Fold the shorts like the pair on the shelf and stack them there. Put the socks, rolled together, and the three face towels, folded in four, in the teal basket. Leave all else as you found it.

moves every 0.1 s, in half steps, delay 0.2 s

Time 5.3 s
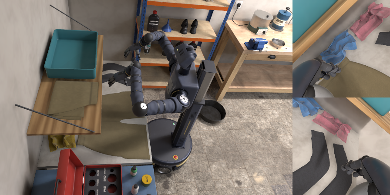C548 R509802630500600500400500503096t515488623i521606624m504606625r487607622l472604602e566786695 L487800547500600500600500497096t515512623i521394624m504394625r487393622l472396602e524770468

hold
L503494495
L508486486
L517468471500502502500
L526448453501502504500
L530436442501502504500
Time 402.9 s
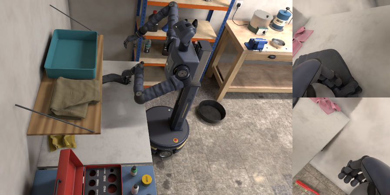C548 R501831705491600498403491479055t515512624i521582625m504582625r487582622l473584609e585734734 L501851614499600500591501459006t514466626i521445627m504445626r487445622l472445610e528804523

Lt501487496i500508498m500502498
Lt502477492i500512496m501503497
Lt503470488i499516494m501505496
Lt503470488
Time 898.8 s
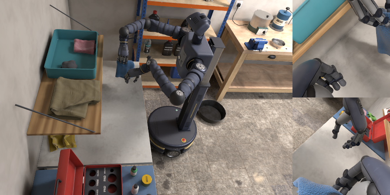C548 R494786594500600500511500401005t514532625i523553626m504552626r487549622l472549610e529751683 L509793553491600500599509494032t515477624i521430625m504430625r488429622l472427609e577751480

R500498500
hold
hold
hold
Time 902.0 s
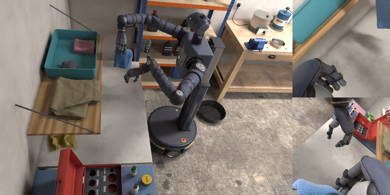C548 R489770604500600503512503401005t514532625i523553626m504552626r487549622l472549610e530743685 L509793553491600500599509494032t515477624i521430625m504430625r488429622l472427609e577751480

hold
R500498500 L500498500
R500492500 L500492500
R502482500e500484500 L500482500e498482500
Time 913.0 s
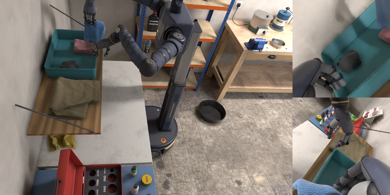C548 R436713598500600503513503401005t515532625i523553626m504552626r487549622l472549610e477687679 L457737547491600500599509495032t515477624i521430625m504430625r488429622l472427609e526694474

R476494535502502500500
R471494540
R471494540502500502500
R473496539504500501500
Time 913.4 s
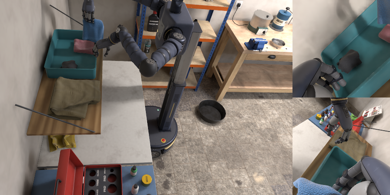C548 R432712603500600504512504401005t515532625i523553626m504552626r487549622l472549610e477687680 L457737547491600500599509495032t515477624i521430625m504430625r488429622l472427609e526694474

R473494539
R475496539
R475498541504500501500
R475500541
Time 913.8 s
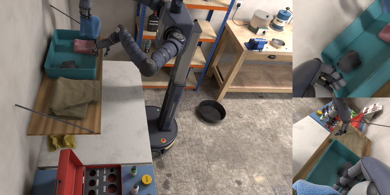C548 R426711612499600505512505401005t514532625i523553626m504552626r487549622l472549610e478686680 L457737547491600500599509495032t515477624i521430625m504430625r488429622l472427609e526694474

R475498541e502490500
R473500541502500500500e501488496
R473500543504500501500
R475500541504500501500
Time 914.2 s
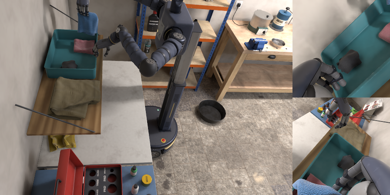C548 R420711621499600507512507401005t514532625i523552626m504552626r487549622l472549610e478685680 L457737547491600500599509495032t515477624i521430625m504430625r488429622l472427609e526695474

R475500543
R477502543504500499500
R479504542506500501500
R483504542
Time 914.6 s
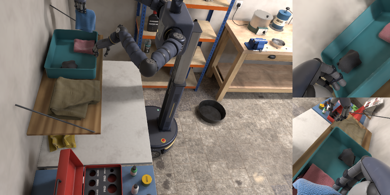C548 R415712630499600509512509401005t514532625i523552626m504552626r487549622l472549610e477684677 L457737547491600500599509495032t515477624i521430625m504430625r488429622l472427609e526695474

R487504543504500501500
R492512546506500501500
R496522547508500501500
R497530537508500501500
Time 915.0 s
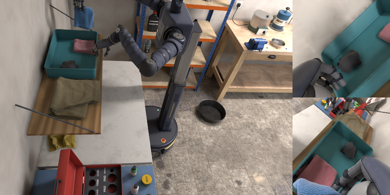C548 R411713640498599513512513402005t514532625i523552626m504552626r487549622l472549610e477684677 L457737547491600500599509495032t515477624i521430625m504430625r488429622l472427609e526695474

R498536523508500501500
R499542506508500501500
R500546498506500501500e505516515
R501548494508500501500
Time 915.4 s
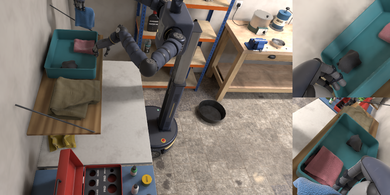C548 R410720647498598518512518402005t515532625i523552626m504552626r487549622l472549610e478687681 L457737547491600500599509495032t515477624i521430625m504430625r488429622l472427609e526695474

R503548493509500503500
R502550489511500502500m501492496
R502546489513502502500
R500534490511500502500
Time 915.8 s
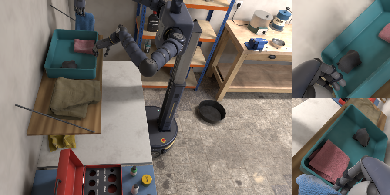C548 R411730646497597524512524404005t515532625i523552626m504552626r487549622l472549610e478691683 L457737547491600500599509495032t515477624i521430625m504430625r488429622l472427609e526695474

R501520494506500501500
R502508498
R502502500
hold
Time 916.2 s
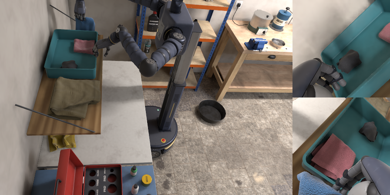C548 R411737644496595530511531405005t515532625i523552626m504552626r487548622l472549610e477693682 L457737547491600500599509495032t515477624i521430625m504430625r488429622l472427609e526695474

hold
hold
hold
hold
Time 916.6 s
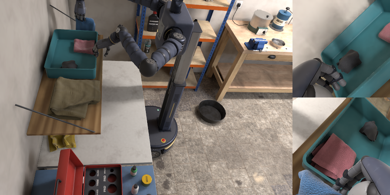C548 R411737644496595530511531405005t515532625i523552626m504552626r487548622l472549610e477693682 L457737547491600500599509495032t515477624i521430625m504430625r488429622l472427609e526695474

hold
hold
hold
hold
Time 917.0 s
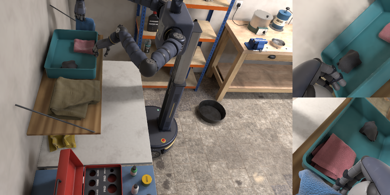C548 R411737644496595530511531405005t515532625i523552626m504552626r487548622l472549610e477693682 L457737547491600500599509495032t515477624i521430625m504430625r488429622l472427609e526695474

hold
hold
hold
hold
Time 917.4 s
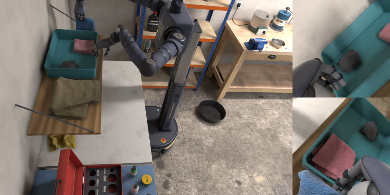C548 R411737644496595530511531405005t515532625i523552626m504552626r487548622l472549610e477693682 L457737547491600500599509495032t515477624i521430625m504430625r488429622l472427609e526695474

hold
hold
hold
hold
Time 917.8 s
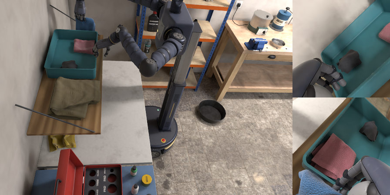C548 R411737644496595530511531405005t515532625i523552626m504552626r487548622l472549610e477693682 L457737547491600500599509495032t515477624i521430625m504430625r488429622l472427609e526695474

R500500500502500500500
R502502498504500499500
R501506494506500501500
R500512488513500502500
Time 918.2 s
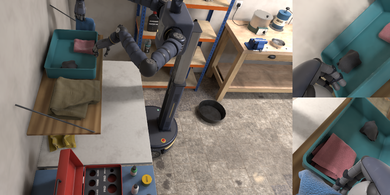C548 R411737644496595531511532406005t515532625i523552626m504551626r487548622l472549610e477693682 L457737547491600500599509495032t515477624i521430625m504430625r488429622l472427609e526695474

R501518484517500503500t503527490
R502520479519500503500
R502520479519500503500
R502520479519500503500
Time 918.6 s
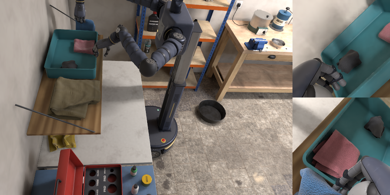C548 R411740642495591542510542410005t515532625i523552626m504551626r487548622l472549610e476693678 L457737547491600500599509495032t515477624i521430625m504430625r488429622l472427609e526695474

R503518481518500501500
R502516479516500501500
R502516479517500503500
R502514479517500503500i497487495e492494467
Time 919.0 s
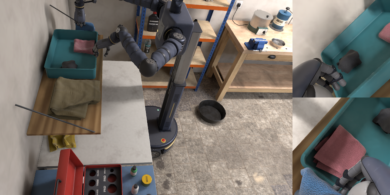C548 R411744638494585553510553416005t515532625i523551626m504551626r487548622l472549610e475694672 L457737547491600500599509495032t515477624i521430625m504430625r488429622l472427609e526695474

R502514477516500501500
R502510477514500501500
R504512477514500501500
R504512477514500501500
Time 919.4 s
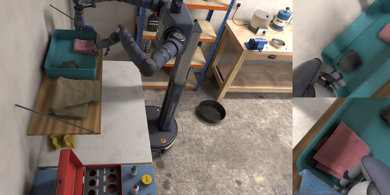C548 R411747633493578563509563423004t514532625i521551626m504551625r487548622l472549610e474693665 L457737547491600500599509495032t515477624i521430625m504430625r488429622l472427609e526694474

R504512475513500502500
R504510475513500502500i499486494
R504508475513500502500
R503508473513500502500
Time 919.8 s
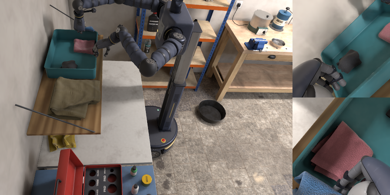C548 R412749629492571570508571430004t515532625i521551626m504551625r487548622l472549610e473694657 L457737547491600500599509495032t515477624i521430625m504430625r488429622l472427609e526694474

R503506473513500502500
R504504479i497487495m500492497
R504502487504500501500
hold
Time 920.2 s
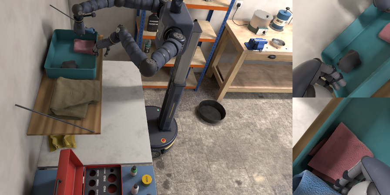C548 R413750623491565575508576435004t515532625i523551626m504551626r487548622l472549610e474695649 L457737547491600500599509495032t515477624i521430625m504430625r488429622l472427609e526694474

Rt502529490m501491496
Ri496487495
R500500500
hold
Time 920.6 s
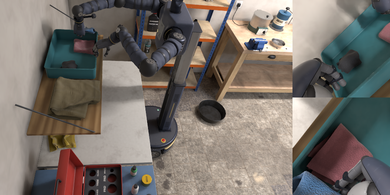C548 R413751623491564576507577436004t515531626i524550626m504550626r487548622l472549610e474695649 L457737547491600500599509495032t515477624i521430625m504430625r488429622l472427609e526694474

hold
hold
hold
hold
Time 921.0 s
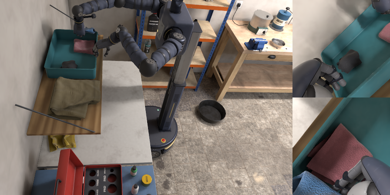C548 R413751623491564576507577436004t515532626i524550626m504550626r487548622l472549610e474695649 L457737547491600500599509495032t515477624i521430625m504430625r488429622l472427609e526694474

hold
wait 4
R500500498
R501500494
R501502486
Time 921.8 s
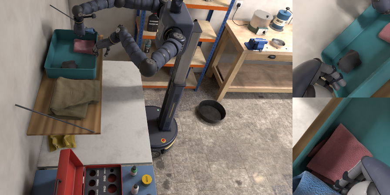C548 R413751623491564576507577436004t515532626i524550626m504550626r487548622l472549610e474695648 L457737547491600500599509495032t515477624i521430625m504430625r488429622l472427609e526694474

R502502479
R504502479502498500500
R502502479
R502504479
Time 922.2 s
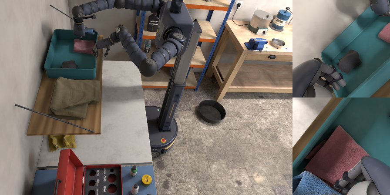C548 R413751620491564576507577436004t515532626i524550626m504550626r487548622l472549610e474696645 L457737547491600500599509495032t515477624i521430625m504430625r488429622l472427609e526694474

R503504481
R503504481
R503506481
R502506479
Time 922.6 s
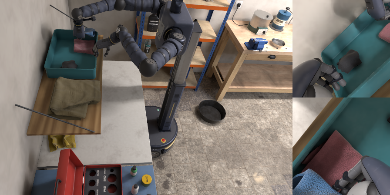C548 R414752616491564577508577437004t515532626i524550626m504550626r487548622l472549610e475697640 L457737547491600500599509495032t515477624i521430625m504430625r488429622l472427609e526694474

R503506481
R503508481498500500500
R503508483
R503508483496500499500
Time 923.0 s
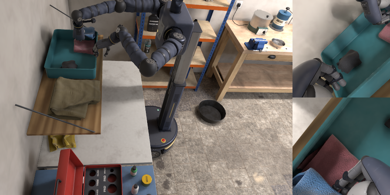C548 R414753611491564576508577437004t515532626i524550626m504550626r487548622l472549610e476699635 L457737547491600500599509495032t515477624i521430625m504430625r488429622l472427609e526694474

R501510484496500499500
R501510484494500499500
R503510483494500499500
R503512485494500499500
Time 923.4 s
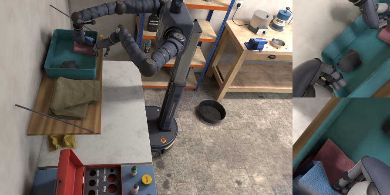C548 R414755608491566574508575434004t515532626i524550626m504551626r487548622l472549610e477700631 L457737547491600500599509495032t515477624i521430625m504430625r488429622l472427609e526694474

R503512485
R501512486496500501500
R503510483496500501500
R503510485496500499500
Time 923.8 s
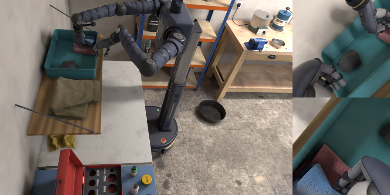C548 R415758604492569572509572432004t515532626i524550626m504551627r487548622l472549610e478702629 L457737547491600500599509495032t515477624i521430625m504430625r488429622l472427609e526694474

R503512485496500499500
R503514485494500499500
R501514486
R502512487496500501500
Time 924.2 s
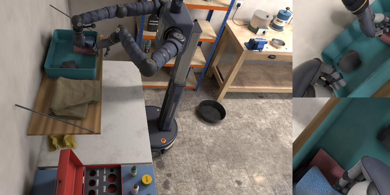C548 R416761601492571570509570429004t515532626i524551626m504551627r487548622l472549610e479703626 L457737547491600500599509495032t515477624i521430625m504430625r488429622l472427609e526694474

R503512485496500501500
R503510491496500499500
R501506494
R500502498
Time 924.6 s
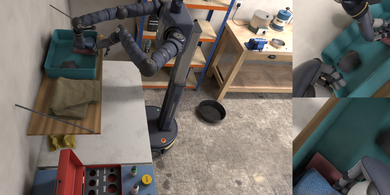C548 R416764598492574567509568427004t515532626i524551626m504551627r487548622l472549610e480705623 L457737547491600500599509495032t515477624i521430625m504430625r488429622l472427609e526694474

hold
hold
hold
hold
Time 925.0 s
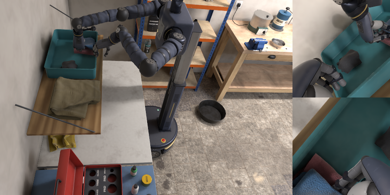C548 R416764597492574567509567426004t515532626i524551626m504551627r487548622l472549610e482705621 L457737547491600500599509495032t515477624i521430625m504430625r488429622l472427609e526694474

hold
R502502498498500500500e491500518
R502504498
R500508500494500501500
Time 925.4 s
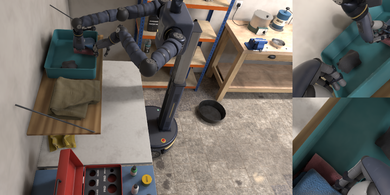C548 R416764597492574567509567426004t515532626i524551626m504551627r487548622l472549610e481705622 L457737547491600500599509495032t515477624i521430625m504430625r488429622l472427609e526694474

R502510500492500499500
R502510502494502499500
R502506500496502499500
hold
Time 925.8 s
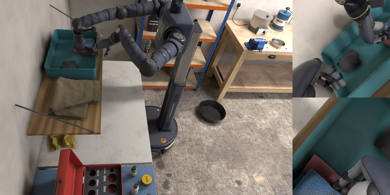C548 R416766597492577564509564424004t515532626i524551626m504551627r487548622l472549610e479706628 L457737547491600500599509495032t515477624i521430625m504430625r488429622l472427609e526694474

R500500498
hold
hold
hold
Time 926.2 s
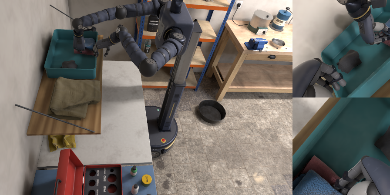C548 R416767596493578563509563423004t515532626i524551626m504551627r487548622l472549610e479706628 L457737547491600500599509495032t515477624i521430625m504430625r488429622l472427609e526694474

R501498504
R501496504t501521493i496492497m500496497r500504500l499505500
R499494504t500506497i497506500m500508499r500513500l499511501
R499496506t500495499i498514500m500514499r500517500l500517500
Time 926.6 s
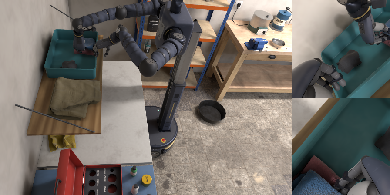C548 R416767597493578563509563423004t515532626i524551626m504551627r487548622l472549610e478706629 L457737547491600500599509495032t515477624i521430625m504430625r488429622l472427609e526694474

R499496506t500493499i499515499m500516500r501512500
R501496506t500491500i499514498m500512499r501509500l501507499
R501496504t500495500i499506499m500505499l501506499
R499496506t500499500i500501500m500500499
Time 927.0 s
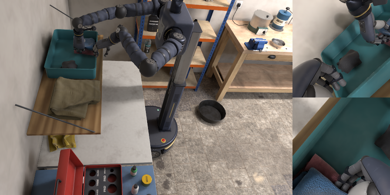C548 R416766598493578563509563423022t515528624i521565626m504566626r487564622l472565610e478705631 L457737547491600500599509495032t515477624i521430625m504430625r488429622l472427609e526694474

R499496504
R501496504l500501500
Ri500499500
hold
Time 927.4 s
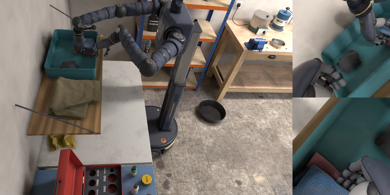C548 R416765599493578563509563423027t515526624i521568625m504568625r488568622l473570609e477705632 L457737547491600500599509495032t515477624i521430625m504430625r488429622l472427609e526694474

hold
R501500496498498500500
R503500491496498501500
R503500485492500499500
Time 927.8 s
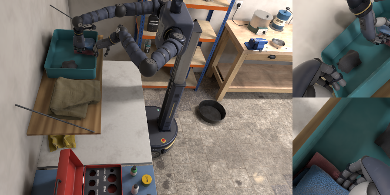C548 R416765599493578562509563423027t515526624i521567625m504568625r488568622l472570609e477705633 L457737547491600500599509495032t515477624i521430625m504430625r488429622l472427609e526694474

R504500479489500498500
R504500475487500498500
R506498475486500499500
R504498477484500499500
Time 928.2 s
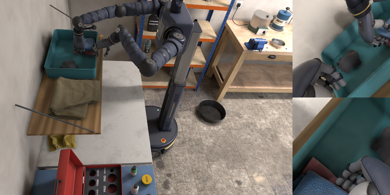C548 R417765594493582556510557418027t515526624i521567625m504568625r488568622l472570609e477705633 L457737547491600500599509495032t515477624i521430625m504430625r488429622l472427609e526694474

R504498479484500499500
R505492481483500497500
R504486479481502497500
R502480479479504498500
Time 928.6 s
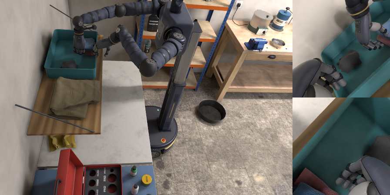C548 R418765589494589546511547412027t515526624i521567625m504568625r488568622l472570609e476706636 L457737547491600500599509495032t515477624i521430625m504430625r488429622l472427609e526694474

R503476483479504498500
R504474489482504499500
R504476497486504499500
R504476501487504498500e496490535
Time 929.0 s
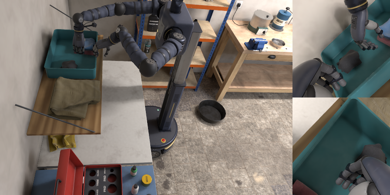C548 R419760585497594533509533406027t515526624i521567625m504568625r488568622l472570609e475706642 L457737547491600500599509495032t515477624i521430625m504430625r488429622l472427609e526694474

R502476502488506500500
R503476504488508500500
R505476503490508500500
R505474505492508499500
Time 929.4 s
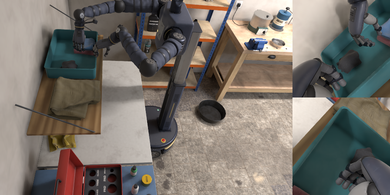C548 R419755585498597524505524403027t515526624i521567625m504568625r488568622l472570609e474704649 L457737547491600500599509495032t515477624i521430625m504430625r488429622l472427609e526695474

R503470506492508499500
R501470508494508499500
R503472508496510499500
R501478506496508499500
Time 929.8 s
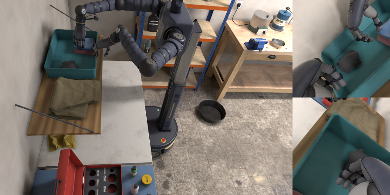C548 R420749585500598519499519402027t515526624i521567625m504568625r488568622l472570609e473703655 L457737547491600500599509495032t515477624i521430625m504430625r488429622l472427609e526695474

R501486504498504500500
R501494504500502500500
hold
hold
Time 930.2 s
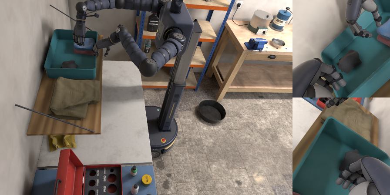C548 R420746586500599517495517402027t515526624i521567625m504568625r488568622l472570609e473702658 L457737547491600500599509495032t515477624i521430625m504430625r488429622l472427609e526695474

hold
R501496506500504500500
R502492514500510500500
R505486526500520500500
R506482535500528500500
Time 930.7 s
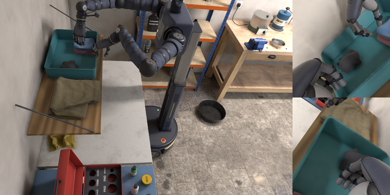C548 R421745588502598517490517402027t515526624i521567625m504568625r488568622l472570609e473702660 L457737547491600500599509495032t515477624i521430625m504430625r488429622l472427609e526695474

R505480542500532500500
R508480543500532500500e508482555
R507480541500532500500e510478553
R509482539500532498500
